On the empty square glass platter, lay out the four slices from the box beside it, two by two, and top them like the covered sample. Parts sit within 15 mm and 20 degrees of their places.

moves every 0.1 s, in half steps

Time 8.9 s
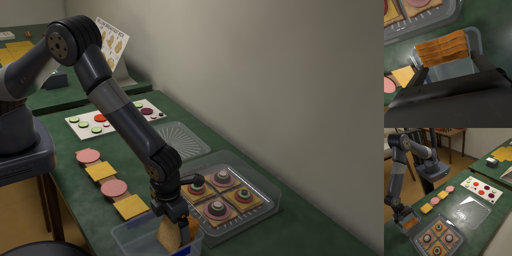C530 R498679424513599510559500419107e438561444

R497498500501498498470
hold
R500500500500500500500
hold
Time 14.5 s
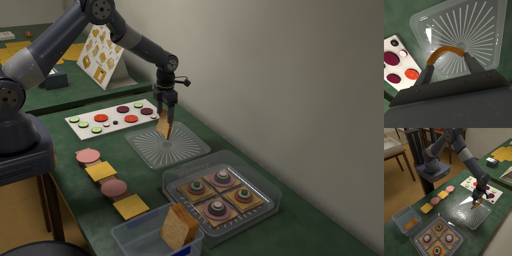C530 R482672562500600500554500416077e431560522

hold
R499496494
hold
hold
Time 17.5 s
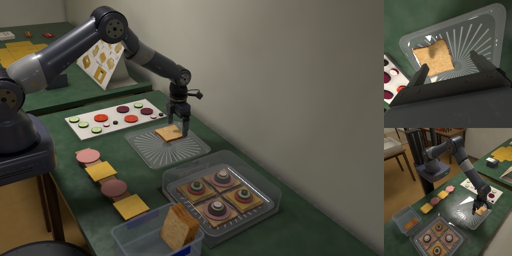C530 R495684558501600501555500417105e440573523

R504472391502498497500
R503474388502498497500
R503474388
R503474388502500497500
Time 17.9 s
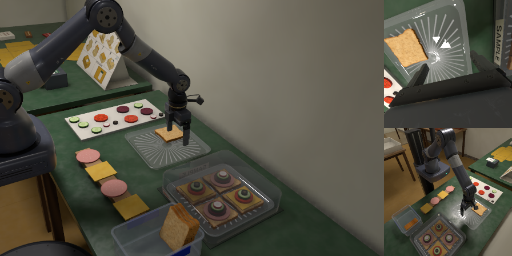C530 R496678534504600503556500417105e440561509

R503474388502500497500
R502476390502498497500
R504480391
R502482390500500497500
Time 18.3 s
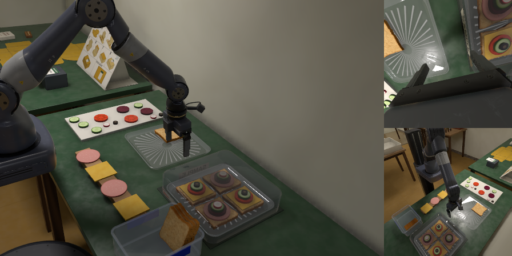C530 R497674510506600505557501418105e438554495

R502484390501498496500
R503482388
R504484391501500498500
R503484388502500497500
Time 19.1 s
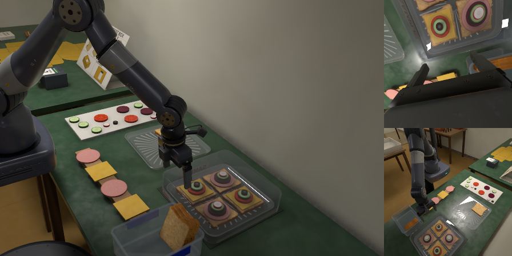C530 R499668462510599508559501419105e435549468

R502492390501500496500
R503492388502498497500
R504494391502498497500
R503494395
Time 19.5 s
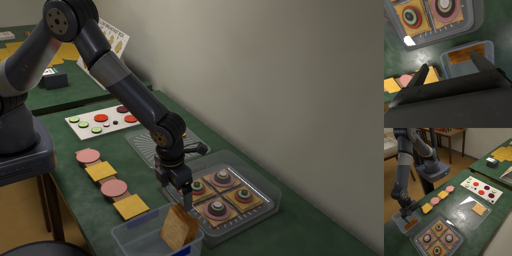C530 R500667437513599510559501420105e434551454

R502494410500500497500
R500496436
R501496461501500498500
R500498483
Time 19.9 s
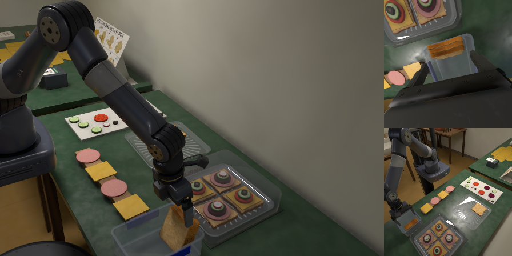C530 R500666425514598511560500420105e433554447

hold
R499498502
hold
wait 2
R498500503
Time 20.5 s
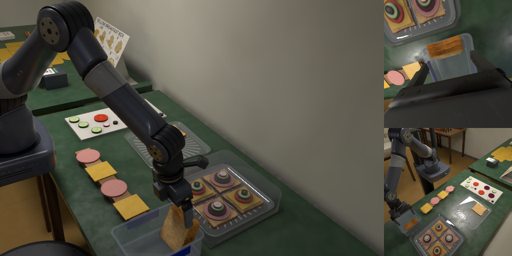C530 R500666424514598511560500420105e433554446

R498500506
hold
hold
hold
R498516499
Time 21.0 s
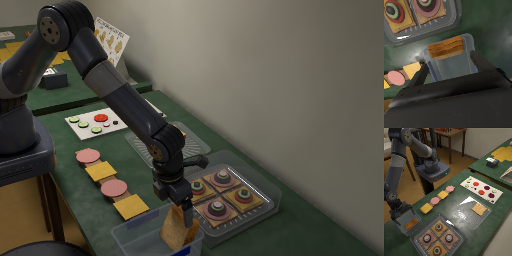C530 R500666425514598511560500420105e433554447

R500536500500502500500
R502548501
R502548504
R502540504
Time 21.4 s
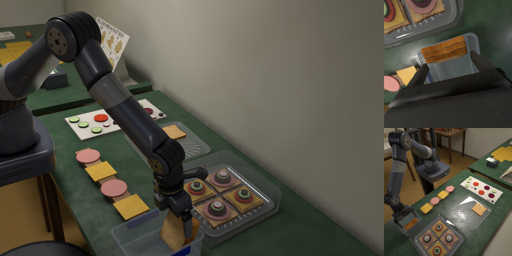C530 R500677425514598511559501419105e437559445

R502528504
R502514501
hold
R499498502
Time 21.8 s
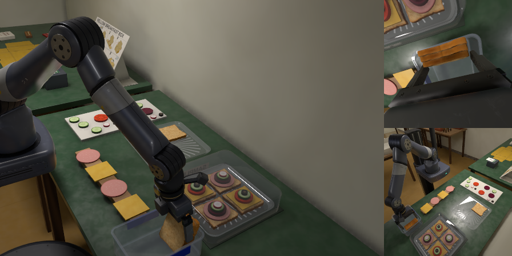C530 R501679425514598511559500419105e439562444

R499498502500502500472
hold
hold
hold
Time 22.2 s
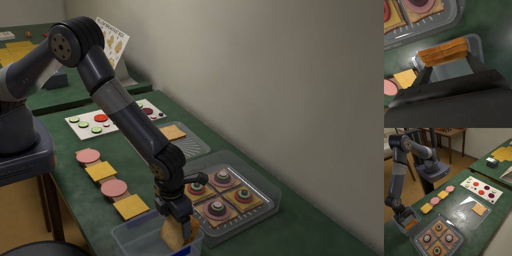C530 R501679426514598511558501419081e439562445

hold
hold
R497496500
R491482496
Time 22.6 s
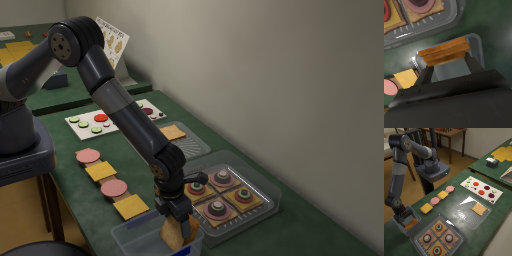C530 R501679426514598511558501419077e439562445

R486462489
R487436490
R491416496
R494404498
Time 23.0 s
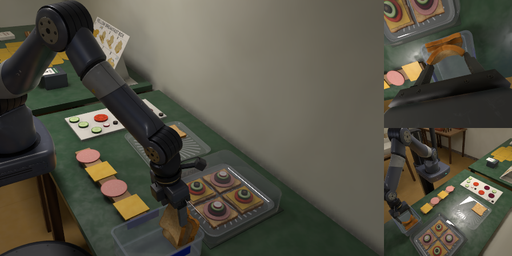C530 R499664424514598510558500419077e433554446

R496406499
R496426499
R497454500
R500478500
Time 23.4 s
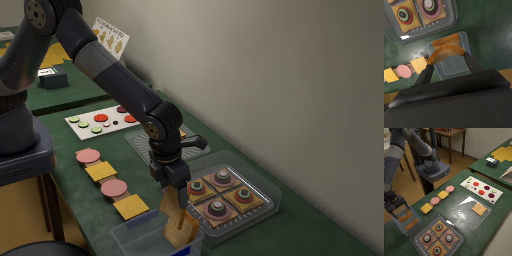C530 R498650423514598510558500419077e427547449

hold
hold
hold
R498488516
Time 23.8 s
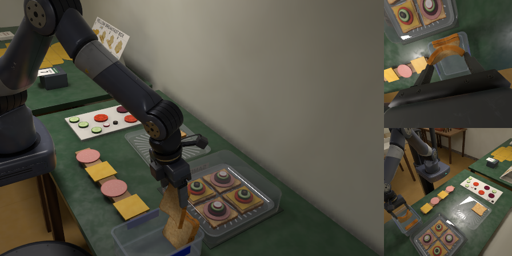C530 R498650424514598511558501419077e427547449

R498478536
R496480569496500502500
R496490596496500505500
R496496609496500505500
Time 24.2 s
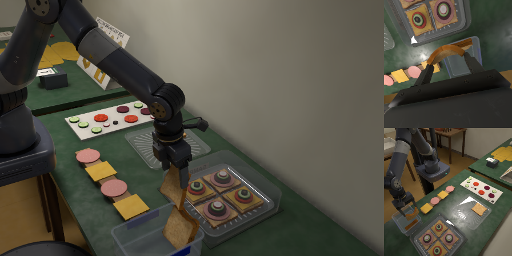C530 R498647440512599509558500419077e425542457

R497498612498502503500
R497498612498502503500
R495500611498502503500
R496504609498500503500
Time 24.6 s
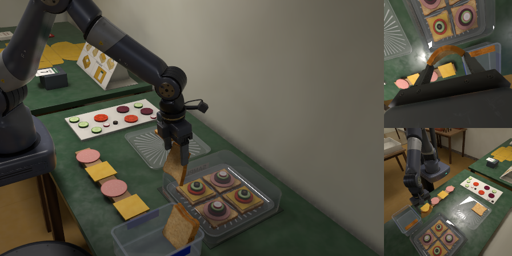C530 R497647464510599506557499418077e424539469

R496508609499500504500
R496510609499502504500
R495512611498502503500
R497508612498500503500
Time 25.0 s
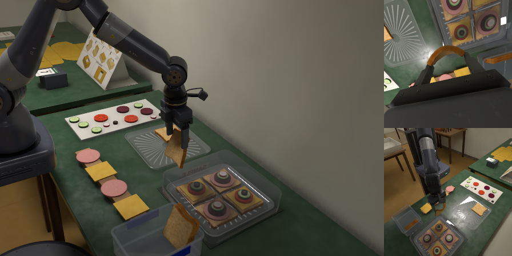C530 R497650489507600504556499417077e426540480

R496506609499500504500
R497510608499502504500
R497518608498502503500
R495532604498500503500
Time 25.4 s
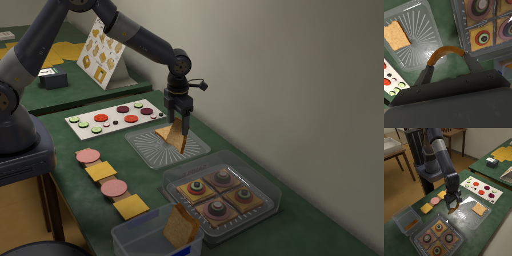C530 R497653512504600502556499417077e429543492

R496544599498500503500
R497556595499502504500
R496564589
R499564579499500502500
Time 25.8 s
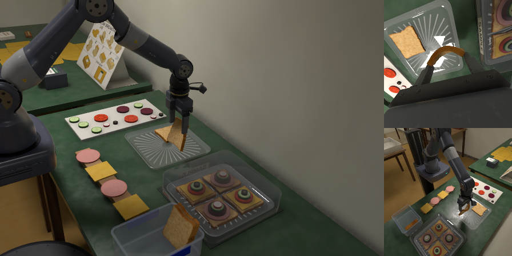C530 R496666533501600500555500416077e435553504

R503562567499500502500
R510558547
R519554532
R527546525
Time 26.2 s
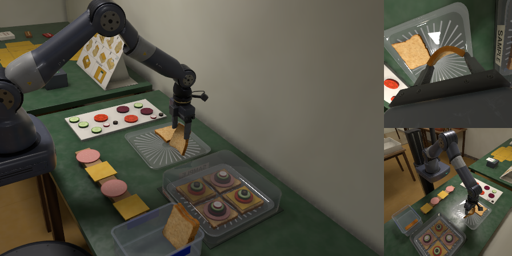C530 R499678543500600500555500416077e441565512

R531540523
R535534521
R535532521
R528532519
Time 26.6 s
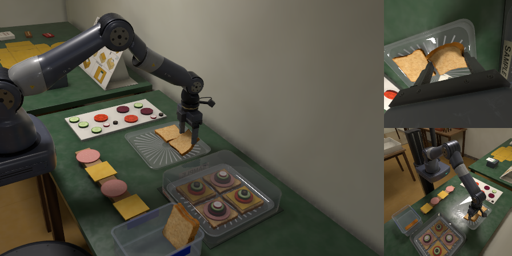C530 R507686547500600500555500416077e446576515

R524534515500500500528
R517530510
R512524507
R505512504
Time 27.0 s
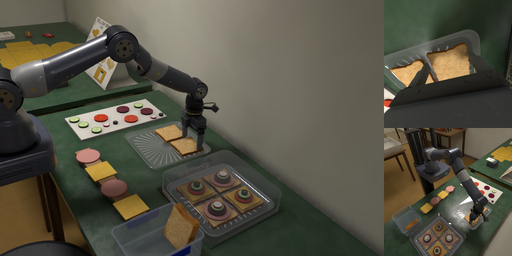C530 R510692550500600500555500416101e449585517

hold
hold
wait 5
R500498497
hold
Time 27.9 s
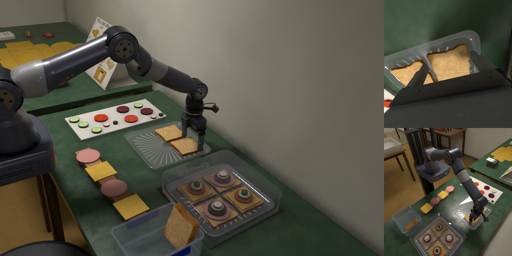C530 R511692550500600500555500416105e449586517

R500498497
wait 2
R497480490
R497458478
R497440450501500498500
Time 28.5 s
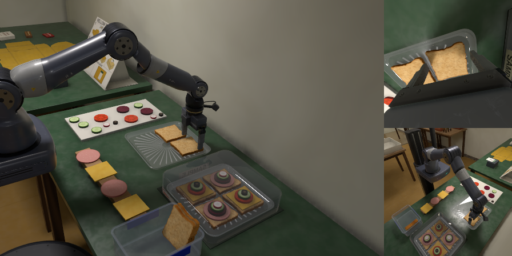C530 R510688547500600500555500416105e448582516

R494436424502498497500
R495440406502498497500
R493450398502500497500
R491462394502500497500
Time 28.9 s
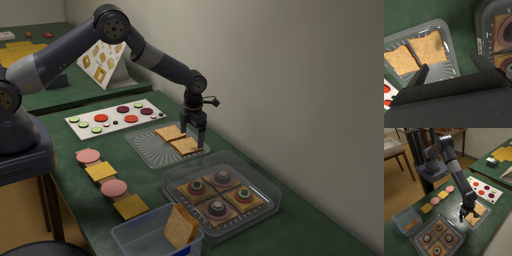C530 R509676529502600502555500417105e445566504

R492468390502498497500
R492478390502498497500
R492486387502498497500
R491492388502498497500
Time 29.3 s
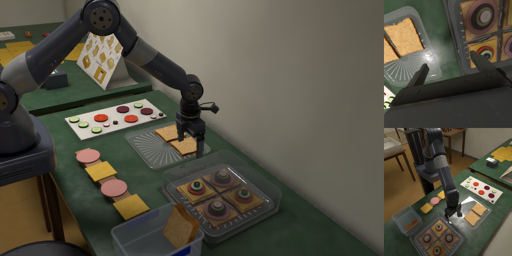C530 R508671505505600504557500418105e442557490

R492492387501498496500
R492490387501498496500
R492486387502500497500
R492486387502500497500
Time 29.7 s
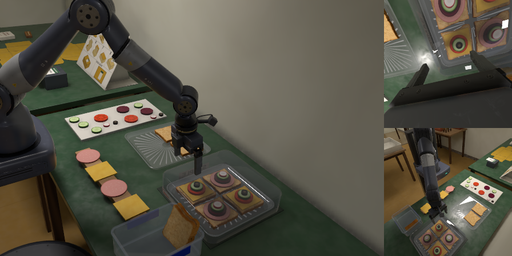C530 R506669480508600506558500418105e440553477

R491488388502498497500
R492490387502498497500
R492492387501498496500
R492494387501498496500
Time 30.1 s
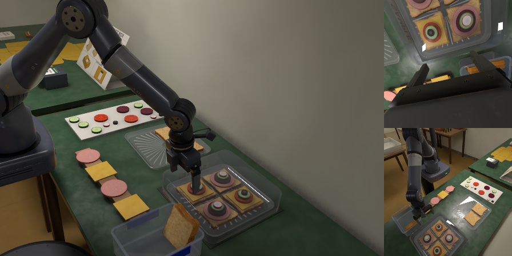C530 R504667456510599508559500419105e437552463

R492494390502500497500
R491494394502500497500
R493494402501498496500
R494496428
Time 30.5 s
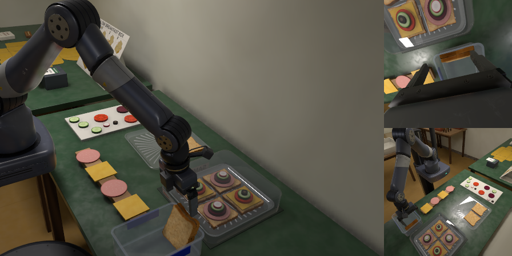C530 R503666433513599510560500420105e435554451

R496496455501500498500
R498496476
hold
hold
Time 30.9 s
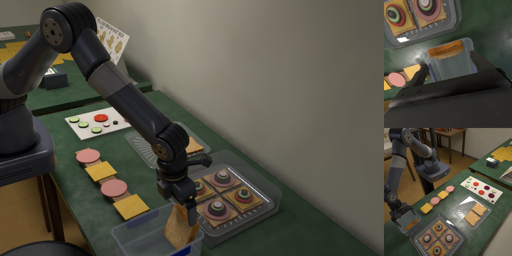C530 R502666426514598510560500420105e434555447

hold
hold
hold
R499500504
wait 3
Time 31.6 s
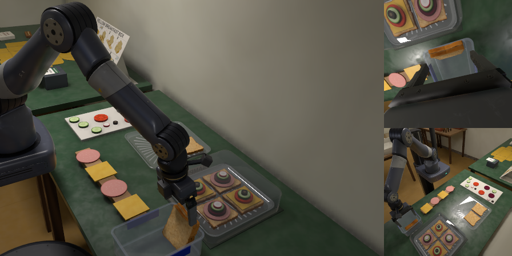C530 R502666427514599510560500420105e434555448

R497516500
R499536502500502500500
R500548503
R504550505500502500500
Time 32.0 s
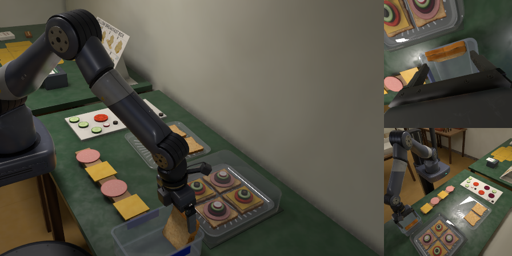C530 R503674427514599510559500419105e437558447

R505540504
R503528502
R500514503
hold
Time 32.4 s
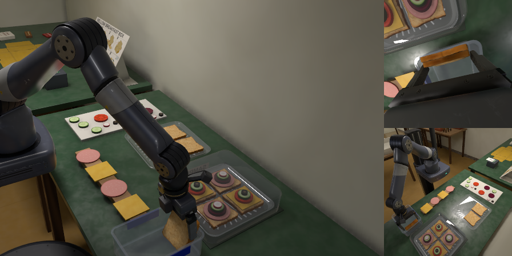C530 R504679427514599510559500419105e440563446

hold
R498498499500500500472
hold
hold
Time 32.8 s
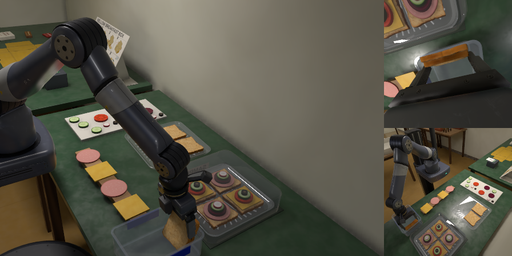C530 R504679427514599510559500419088e440563446

hold
hold
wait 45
R497496500
R491482496
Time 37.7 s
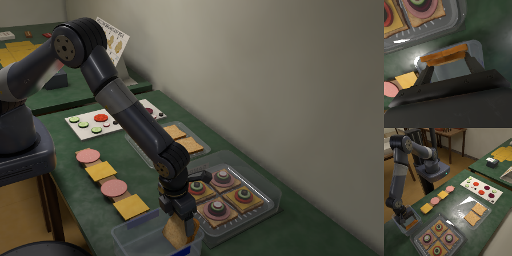C530 R503679427514599510559500419077e440563446

R486462492
R487436490
R489414494
R492404497
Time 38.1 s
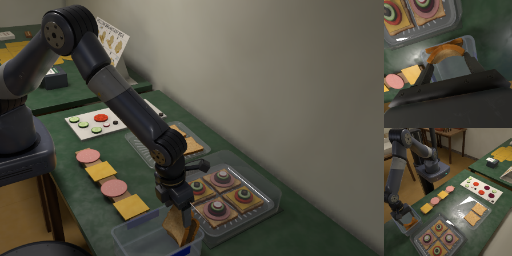C530 R501667426514599510559500419077e434555447

R496404499
R498426499
R498452499
R497480500
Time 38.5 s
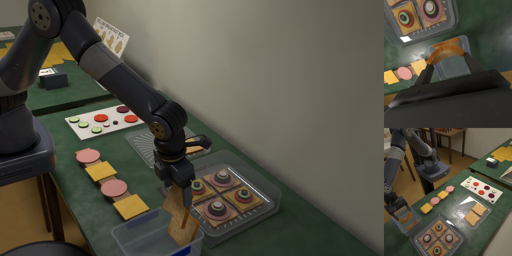C530 R501651425514599510559500419077e428548450

R499492502
hold
hold
hold
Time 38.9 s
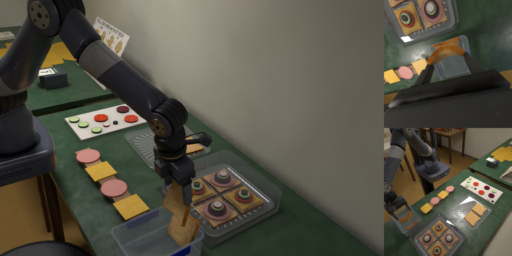C530 R501650425514599510559500419077e428547450

R495490514
R488480533
R475480564499500502500
R466490589498500503500
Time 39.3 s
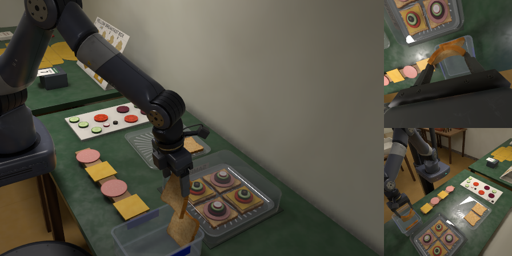C530 R498647433513599510558500419077e425543454

R462496601498502503500
R464498603498502503500
R463500604498500503500
R463504604498500503500
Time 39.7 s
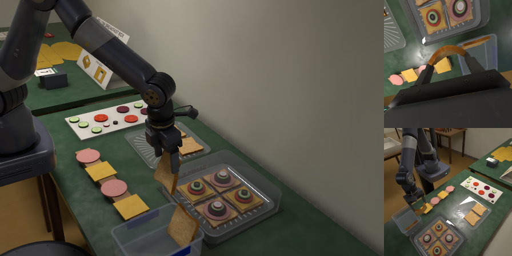C530 R490647455511599507558500418077e420536466

R461508603498502503500
R462512601499502504500
R465514601499500504500
R465514601499500504500
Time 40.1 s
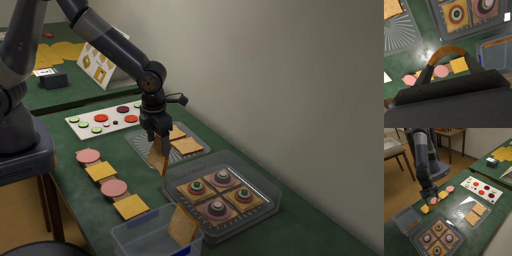C530 R483650477508599506557500418077e416533476

R462516601498500503500
R463518600498502503500
R463524600499502504500
R466528597499500504500
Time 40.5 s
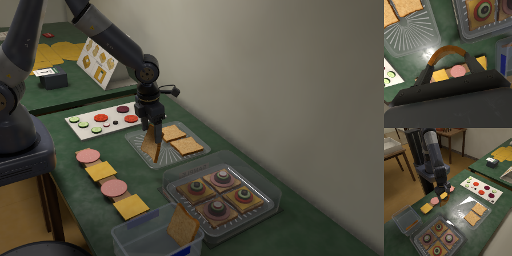C530 R475654499506600504556500417077e416533486

R464532598498500503500
R464534598498502503500
R464534595
R465536594500500503500
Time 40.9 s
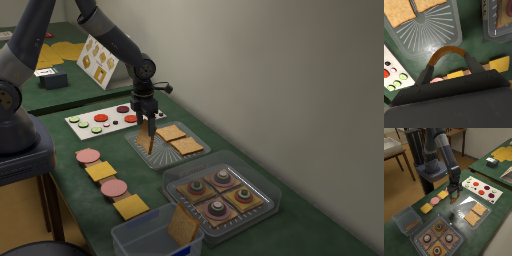C530 R468662521504600501555499417077e418537498

R466536597499500504500
R467536595499502504500
R470534587
R476536577500500503500
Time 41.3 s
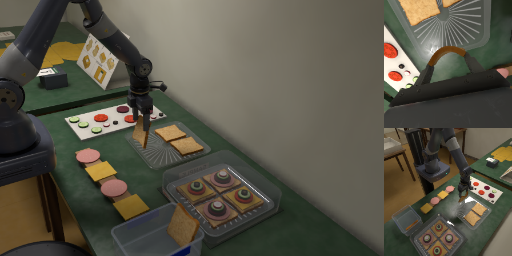C530 R461670541501600500555500416077e419543512

R491542556
R508548536
R524546525500500500500
R531538523
